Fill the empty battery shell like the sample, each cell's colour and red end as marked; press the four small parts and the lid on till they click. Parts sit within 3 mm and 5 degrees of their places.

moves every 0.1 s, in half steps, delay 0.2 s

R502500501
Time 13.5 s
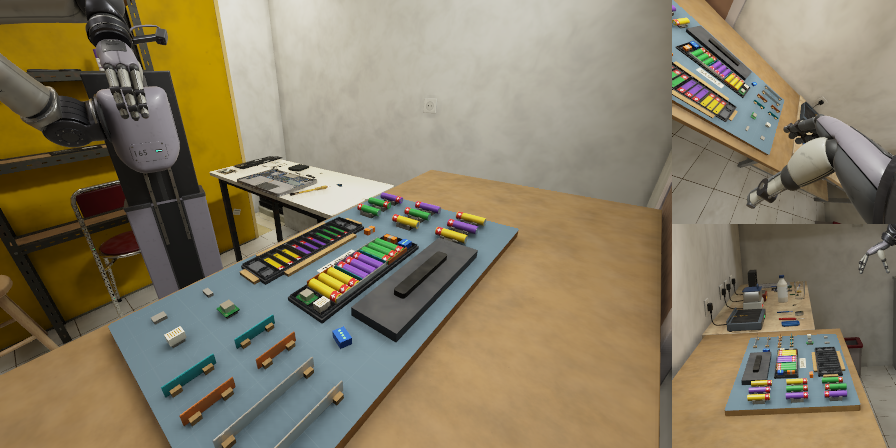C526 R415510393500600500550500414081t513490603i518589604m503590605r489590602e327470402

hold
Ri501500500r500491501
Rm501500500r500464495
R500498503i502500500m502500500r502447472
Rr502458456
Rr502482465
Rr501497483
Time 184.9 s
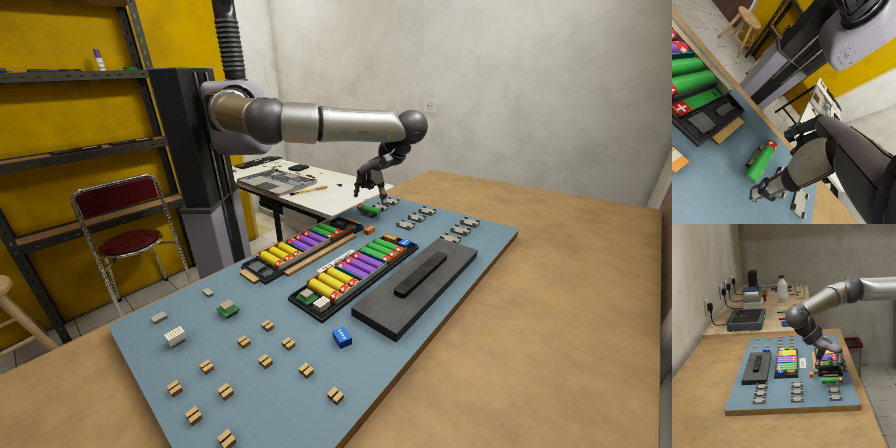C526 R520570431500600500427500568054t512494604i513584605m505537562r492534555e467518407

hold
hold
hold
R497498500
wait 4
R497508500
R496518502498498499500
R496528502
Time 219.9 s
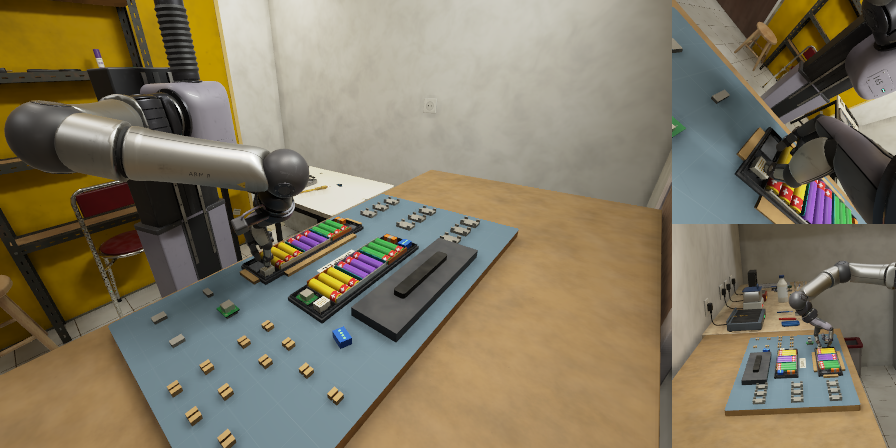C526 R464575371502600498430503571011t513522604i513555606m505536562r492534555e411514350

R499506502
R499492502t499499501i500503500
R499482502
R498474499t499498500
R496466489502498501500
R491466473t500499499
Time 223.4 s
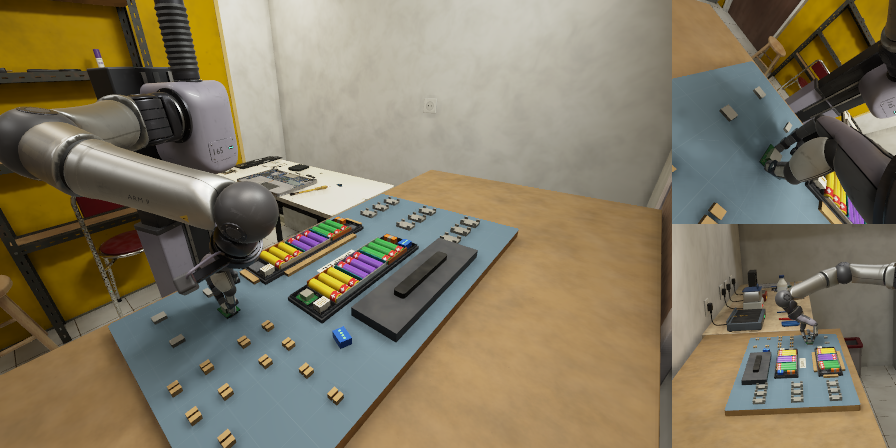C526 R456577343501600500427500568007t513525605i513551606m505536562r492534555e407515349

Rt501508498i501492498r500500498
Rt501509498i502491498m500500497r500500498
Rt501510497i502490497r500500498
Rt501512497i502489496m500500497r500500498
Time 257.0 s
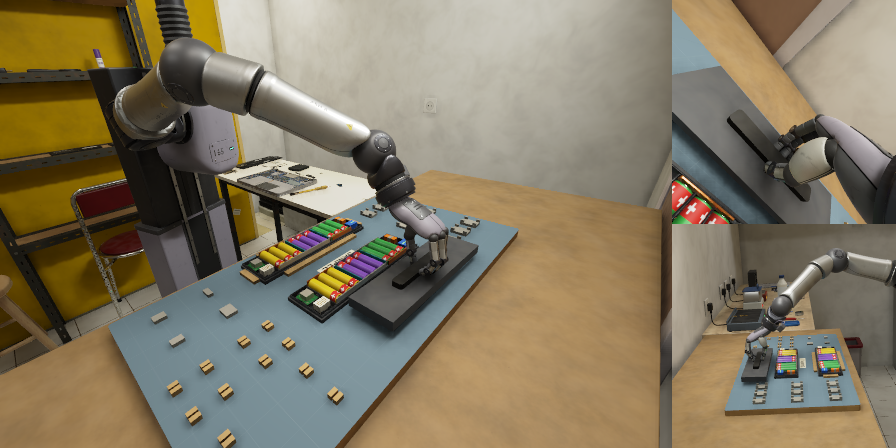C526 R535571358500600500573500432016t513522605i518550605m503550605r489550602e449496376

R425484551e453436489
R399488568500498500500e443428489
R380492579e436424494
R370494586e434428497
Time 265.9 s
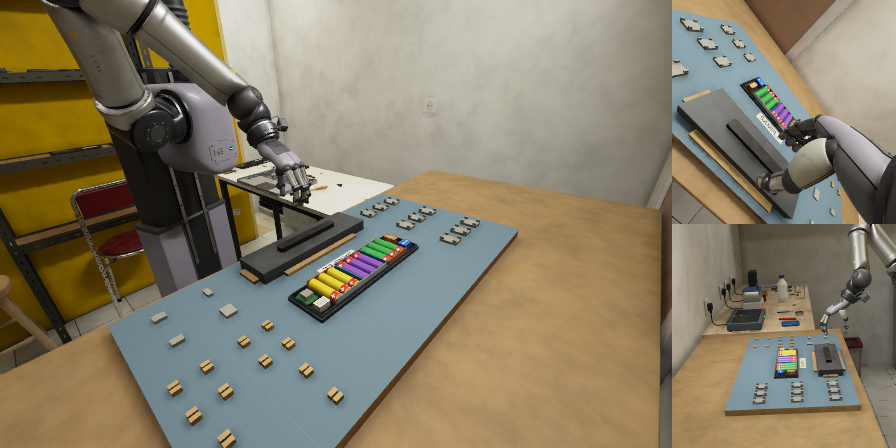C526 R477554398501600502575501434054t513506605i518572606m503573605r489573602e412463377

hold
hold
hold
hold
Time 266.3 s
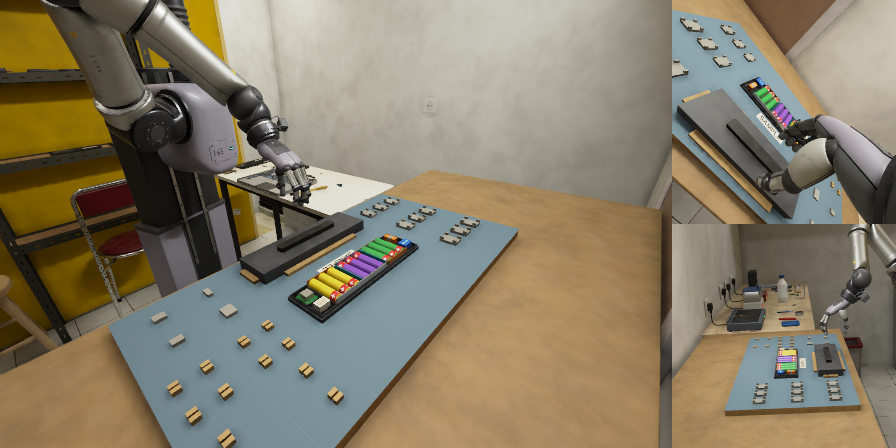C526 R477554398501600502575501434054t513506605i518572606m503573605r489573602e412463377

done
